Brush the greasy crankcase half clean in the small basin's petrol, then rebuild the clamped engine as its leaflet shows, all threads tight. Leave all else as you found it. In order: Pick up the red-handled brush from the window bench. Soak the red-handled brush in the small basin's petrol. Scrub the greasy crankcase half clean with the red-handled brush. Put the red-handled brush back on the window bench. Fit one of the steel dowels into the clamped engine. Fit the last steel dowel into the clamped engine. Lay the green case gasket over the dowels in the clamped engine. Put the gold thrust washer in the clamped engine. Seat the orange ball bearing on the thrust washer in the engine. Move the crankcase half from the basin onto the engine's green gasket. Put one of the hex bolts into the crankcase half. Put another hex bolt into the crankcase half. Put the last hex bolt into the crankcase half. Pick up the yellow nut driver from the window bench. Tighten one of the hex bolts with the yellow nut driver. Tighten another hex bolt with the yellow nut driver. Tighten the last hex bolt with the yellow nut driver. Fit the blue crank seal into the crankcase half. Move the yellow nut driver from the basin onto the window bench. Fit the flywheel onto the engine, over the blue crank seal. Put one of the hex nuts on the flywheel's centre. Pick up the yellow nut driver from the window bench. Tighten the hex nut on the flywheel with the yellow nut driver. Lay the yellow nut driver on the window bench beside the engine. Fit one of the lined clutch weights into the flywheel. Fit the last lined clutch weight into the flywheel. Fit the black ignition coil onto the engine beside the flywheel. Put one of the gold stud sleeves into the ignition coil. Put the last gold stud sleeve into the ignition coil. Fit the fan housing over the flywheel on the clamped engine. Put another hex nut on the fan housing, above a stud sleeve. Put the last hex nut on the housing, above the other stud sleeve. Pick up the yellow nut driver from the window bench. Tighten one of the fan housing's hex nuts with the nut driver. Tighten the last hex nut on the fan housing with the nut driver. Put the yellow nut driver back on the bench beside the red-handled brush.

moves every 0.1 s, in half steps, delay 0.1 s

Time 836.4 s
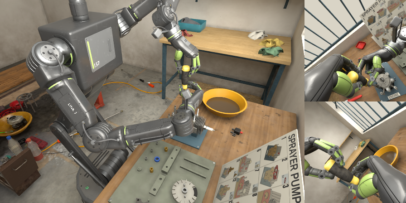C537 R535608424472499596596499528017t515530624i524562625m506562625r490542556l478542551e450626369 L533592424501600500411501545021t517471624i522435625m503435625r488440622l472439609e525525509

R496498504500512500500t505539481i497480492
hold
R500500504t505537482 L496498500500502500500
Lt499463482i498525490m502513494
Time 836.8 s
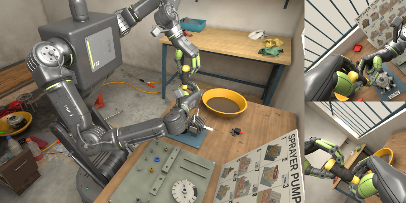C537 R534607423482499598598499518016t514531623i523562625m500561625r490543556l478542551e445628368 L533592424501600499415501553021t518471624i522435625m503435625r488440622l472439609e526527512

R500500504500502500500 L496496500500502500500
R497500506500510500500 L496498500500510500500
R497500506500518500500 L496498498500518500500
R495500506500524500500t504537482i498479491m505480490 L494496499500524500500
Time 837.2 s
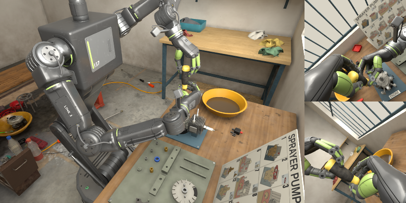C537 R534607423485499599599499515016t514531623i523562625m500561625r490543556l478542551e444629368 L533592424501600499417501556021t519471624i523435625m504435625r488440622l472439609e526528512

R495502506500526500500 L494496499498528502500t497463483
R497500508500526502500 L494498497498528502500e502510518
R499498508500522500500 L496498498500524500500
R499498506500512498500 L496496498500514500500
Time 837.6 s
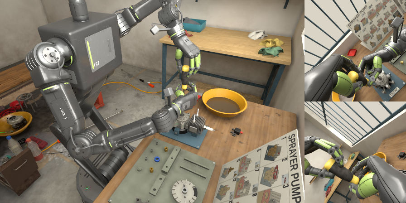C537 R534608423502499600600499498015t515531623i524562625m499560624r490543556l478542551e436633367 L533592424501600499428501569021t518471624i523435625m504435625r488440622l472439609e527530517

R499498506500506500500t501537482i496478490m506481489
Lt496463483
hold
L494498499498504500500
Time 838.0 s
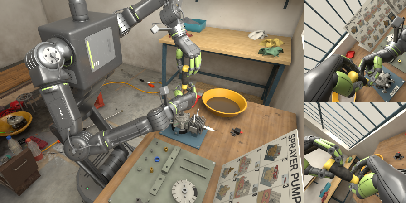C537 R534608423508499600600500492014t516531623i526562625m500559624r490543556l478542551e434633367 L533592424501600500432501573021t519471624i523435625m504436625r488440622l472439609e527530518

R501496508500510498500 L494498499498512500500
R499496508500518498500 L496496500500520500500
R497496508500524498500t499538482i493478490m505482490 L496496500500524500500
R497496508498526498500 L496498498500528500500
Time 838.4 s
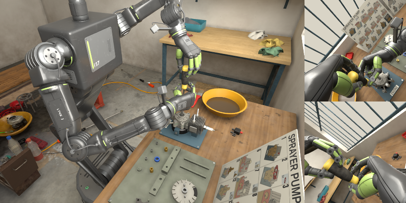C537 R534608423514499599599500486014t516531623i527562625m500558623r490543556l478542551e432634367 L533592424501600499437501578021t518471624i523435625m504435625r488440622l472439609e527532519

R499496508498526498500 L496496498498528500500
R499498508500522498500 L496496500498522500500t496464483m502515494
R501496508500514498500t498537482m501480488 L496496500498514500500
hold
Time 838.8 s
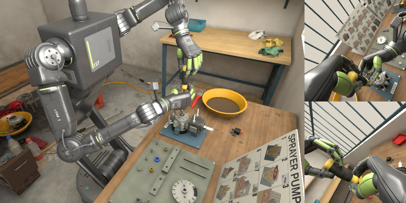C537 R534608423531499595595500469016t515531623i521562625m505562626r490543556l478542551e426637369 L533592424501600499451501587019t519470624i524437625m503435625r488440622l472439609e528535522

R503500506t499536483m502478487 L496496498500504502500
R503502506m504476486 Lt494464482m502515493
hold
R503500508500504500500m502477487 L494496497500504500500
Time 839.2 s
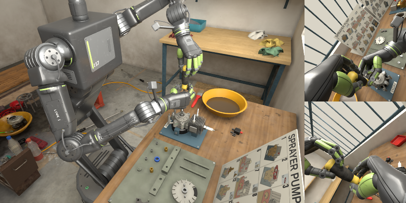C537 R534607423533499595595500467016t514531623i520563625m503562625r490543556l478542551e426637369 L533592424500600499453501588019t519470624i524438625m503435625r488440622l472439609e528535522

R501500508500512498500t499536483i500478490m498480489 L494496497498512500500
R499500510500520498500 L496496500498520500500t493464482
R501500512498524500500m501478488 L496496500500526500500
R501500510498528500500t499535484m502476487e482530575 L496496500500530500500
